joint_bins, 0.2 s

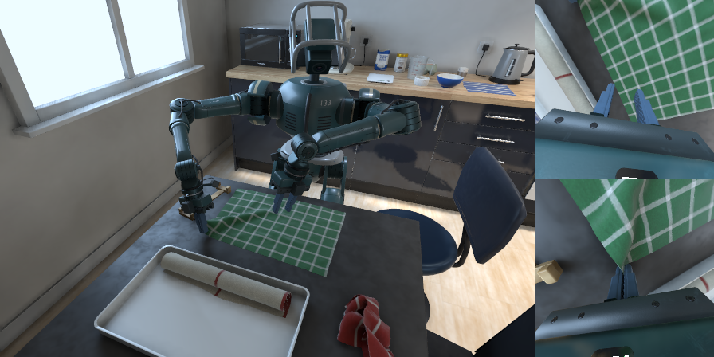R joints 94 51 -111 86 -79 54 -132, 549 -264 25, 20 26 -95, 27 91 30, 2. L joints 109 16 -110 84 -69 64 -74, 516 -3 146, 11 -24 -96, -68 69 -25, 36. Torso joints 273. Base. Camera 1214 147 705, -81 -23 -54, -27 96 0

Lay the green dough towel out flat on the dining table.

128 137 123 134 137 109 155 0 129 128 129 128 129 129 128 83 126 128 128 128
